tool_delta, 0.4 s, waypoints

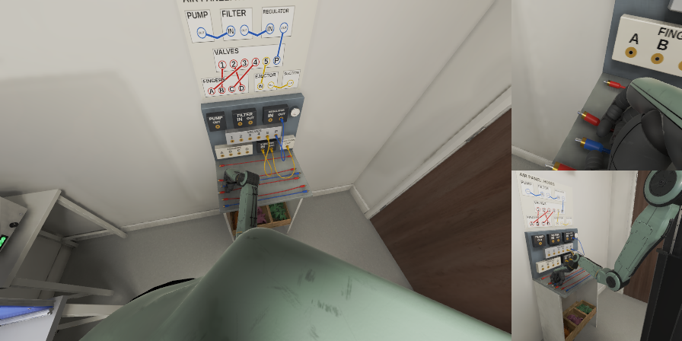R -169 827 539, -44 89 -8, -20 -1 98, 10, tips 22 35 128, 23 77 130, 8 52 90, -14 48 79. Base. Head -65 52. Camera 1625, 0 79 62, 100 0 0

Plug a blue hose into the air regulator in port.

R499498504501500500495t500504500i501496500m500500499r500500500 B500500500 E501500
